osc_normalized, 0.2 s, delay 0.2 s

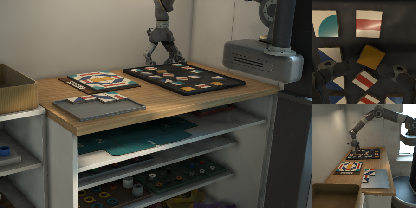R 736 -67 47, 1 1 -100, -7 -100 -1, 49, tips 0 -37 159, 30 122 159, 0 35 161, -30 122 160. Base. Camera -820 1243 498, 73 -61 -30, -63 -78 4

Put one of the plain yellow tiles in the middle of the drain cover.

[-0.275, -0.083, 0.054, 0.004, 0.002, 0.007, 0.36, 0.000, 0.000, 0.000, 0.000, 0.000, 0.000, 0.000, 0.000, 0.000, 0.000, 0.000, 0.000, 0.000, 0.000, 0.000]
